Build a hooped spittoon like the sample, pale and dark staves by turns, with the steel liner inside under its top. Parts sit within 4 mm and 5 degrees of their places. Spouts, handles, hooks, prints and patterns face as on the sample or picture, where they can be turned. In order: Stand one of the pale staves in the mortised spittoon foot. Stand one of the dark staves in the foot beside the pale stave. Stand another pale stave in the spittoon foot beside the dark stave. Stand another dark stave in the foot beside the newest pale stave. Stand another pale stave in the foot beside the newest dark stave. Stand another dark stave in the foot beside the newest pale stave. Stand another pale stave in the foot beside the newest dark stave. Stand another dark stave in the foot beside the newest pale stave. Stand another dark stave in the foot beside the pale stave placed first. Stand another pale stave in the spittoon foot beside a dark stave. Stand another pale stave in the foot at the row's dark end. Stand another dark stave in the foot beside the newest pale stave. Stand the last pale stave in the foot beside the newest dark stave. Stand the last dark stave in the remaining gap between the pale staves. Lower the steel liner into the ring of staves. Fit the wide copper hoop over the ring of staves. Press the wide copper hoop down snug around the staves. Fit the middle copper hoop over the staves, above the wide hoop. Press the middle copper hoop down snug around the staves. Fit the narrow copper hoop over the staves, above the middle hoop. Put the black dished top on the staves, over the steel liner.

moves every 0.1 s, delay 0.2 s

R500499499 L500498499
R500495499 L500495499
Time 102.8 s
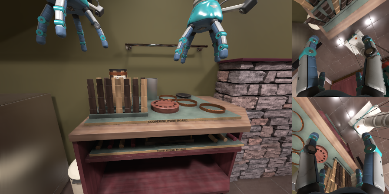C514 R541489327500600500404500473126t500427623i572500623m500572623r428500623e606442299 L454480321499600499596501527126t500573623i573500623m500427623r427500623e410439266 E484515

R500488499e501502504 L501488499e499498502
R500480498e501500507 L501480498e499494504
R500476499e500495506 L500476499e499488503
R500477499e499492505 L500478499e500487502
R500481499e500493504 L500481499e500488502
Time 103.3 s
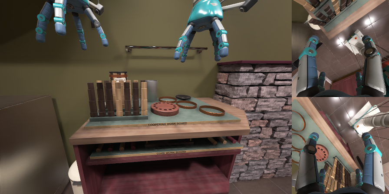C514 R540488327500600500404500473126t500427623i572500623m500572623r428500623e606447301 L454479321499600500596501527126t500573623i573500623m500427623r427500623e410443267 E484515

R500490499e500500504 L500490499e499495502
Re500505503 Le500501503
hold
hold
hold
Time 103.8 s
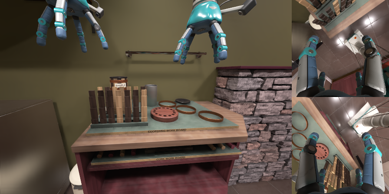C514 R540489327500600500404500473126t500427623i572500623m500572623r428500623e606453303 L454481321499600499596501527126t500573623i573500623m500427623r427500623e410446268 E484515

hold
B501500495
B502500484
B503500467
R502498498 L502498498 B505499451
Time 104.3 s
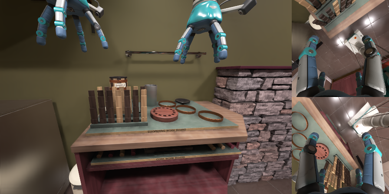C514 R540489327500600500404500473126t500427623i572500623m500572623r428500623e606453303 L454480321499600499596501527126t500573623i573500623m500427623r427500623e410446268 E484515

R503498499 L503498499 B506497441
B507495436
B508493435
L500499500 B508491440
B507488453
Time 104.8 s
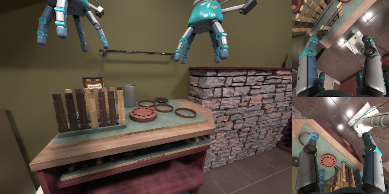C514 R541489327500600500404500474126t500427623i572500623m500572623r428500623e606453303 L454480321499600500596501527126t500573623i573500623m500427623r427500623e410446268 E484515

B505486464
B504484473
L500498498 B502483485
R500498498 L500498497 B506482495
B517482497
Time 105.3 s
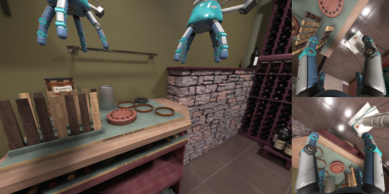C514 R541489327500600500404500474126t500427623i572500623m500572623r428500623e606453302 L454480321499600499596501527126t500573623i573500623m500427623r427500623e410446268 E484515

B533482507
B546483517
B554484521
B557485522
B555486523
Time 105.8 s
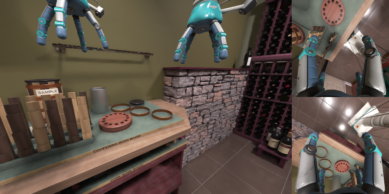C514 R541489327500600500404500473126t500427623i572500623m500572623r428500623e606453302 L454481321499600499596501527126t500573623i573500623m500427623r427500623e410446268 E484515

B547487523
B535487523
R500498497 L500498497 B519487524
B508487529
R499497495 B503488525
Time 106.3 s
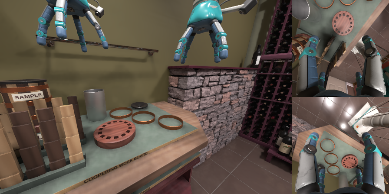C514 R541489327500600500404500474126t500427623i572500623m500572623r428500623e606452302 L454481321499600499596501527126t500573623i573500623m500427623r427500623e410446267 E484515

B503490524
B503490534
L499499500 B502491546
B501493553
B501495558
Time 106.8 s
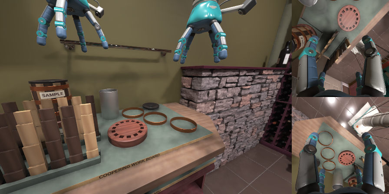C514 R540489327500600500404500473126t500427623i572500623m500572623r428500623e605453303 L454480321499600499596501527126t500573623i573500623m500427623r427500623e410446268 E484515

R500499500 B502497564
L499499500 B502498572
B501500577
R499499500 L499499499 B501503578
B501506577
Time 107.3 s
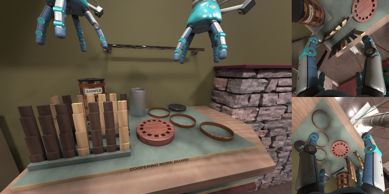C514 R540489327500600500404500473126t500427623i572500623m500572623r428500623e605453303 L453480321499600500596501527126t500573623i573500623m500427623r427500623e409446268 E484515

B501509576
B501511576
B502514570
B501517562
B501519555
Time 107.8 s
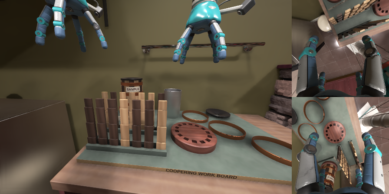C514 R540489327500600500404500473126t500427623i572500623m500572623r428500623e605453304 L453480321499600500596501527126t500573623i573500623m500427623r427500623e409446268 E484515

B502521552
R499498498 B503523544
B503525529
R502499500 B503526518
L503498498 B503527507
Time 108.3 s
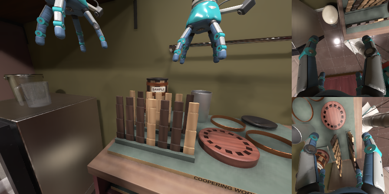C514 R540489327500600500404500473126t500427623i572500623m500572623r428500623e605453303 L453480321500600500596500527126t500573623i573500623m500427623r427500623e410446268 E484515

hold
hold
hold
hold
hold
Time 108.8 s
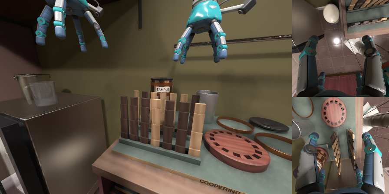C514 R540489327500600500404500473126t500427623i572500623m500572623r428500623e605453303 L453480321499600500596501527126t500573623i573500623m500427623r427500623e409446268 E484515

hold
hold
hold
B500500500 E496502
E476509
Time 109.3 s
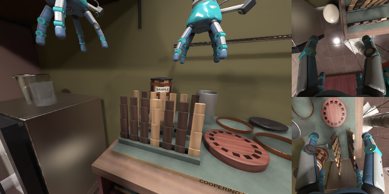C514 R540489327500600500404500473126t500427623i572500623m500572623r428500623e605453303 L453480321499600500596501527126t500573623i573500623m500427623r427500623e409446268 E484515

E445520
E415531
E400537
E407534
E434524
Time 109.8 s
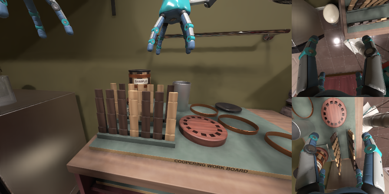C520 R509486335500600500415500447126t500427623i572500623m500572623r428500623e578450330 L428478304500600499584501554126t500573623i573500623m500427623r427500623e401444240 E467521

hold
hold
hold
hold
hold
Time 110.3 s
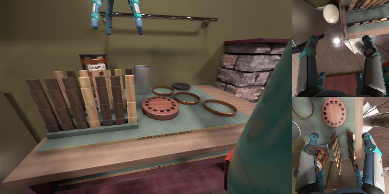C525 R484484334500600500430500429126t500427623i572500623m500572623r428500623e553448346 L412476286500600499570501571126t500573623i573500623m500427623r427500623e401442218 E454526

hold
hold
Ri503500499r497500499
Ri510500495r490500495
Ri517500491r483500491
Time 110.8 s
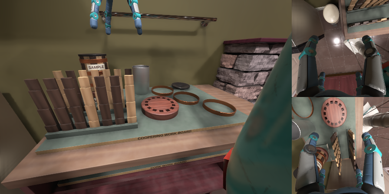C525 R484484334500600500430500429126t500427623i573500623m500572623r427500623e553448346 L412476286500600499570501572126t500573623i573500623m500427623r427500623e401442218 E454526

Ri513500492r487500492
Ri511500492r489500492
Ri508500494r492500494
Ri508500494r492500494
Ri505500496r495500496
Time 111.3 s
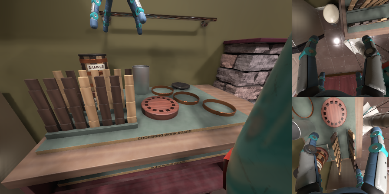C525 R484484334500600500430500429126t500427623i591500613m500572623r409500613e553448346 L412476286500600499570501572126t500573623i573500623m500427623r427500623e401442218 E454526

Rt500502500m500499500 Lt500498500i498500500m500502500r502500500
R501494499t500510500m500490500 L500499495500502500500t500490500i490500500m500510500r510500500
R501488499t500512500m500488500e500492498 L499500489500504500500t500488500i488500500m500512500r512500500e494494488
R501482498501499501500t500511500m500489500e501485495 L496503477500508500500t500489500i489500500m500511500r511500500e487493476
R502478497501497501500t500508499m500490499e502485495 L494505464501513500500t500498501i496500501m500504501r504500501
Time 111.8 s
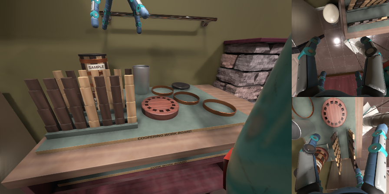C525 R484482334500600500430500429114t500436624i595500610m500564624r405500610e553447345 L412476283500600499572501570115t500564623i564500624m500436624r436500624e399441215 E454526

R503484494502493502500t500506500m500489500 L491508451500518500500t500505500i500500499m500500499r500500499
R503496492503488503500t500505500m500489500 L489509442500522500500t500501499i498500499m500502499r502500499
R504512489503482505500t500505500m500488500 L489511437500524500500t500498499i498500499m500502499r502500499
R506525486503476506500t500506500m500489500 L489511436500524500500t500495500
R508536483503471507500t500508500m500488500 L489510436500524500500t500491501i487500501m500513501r513500501
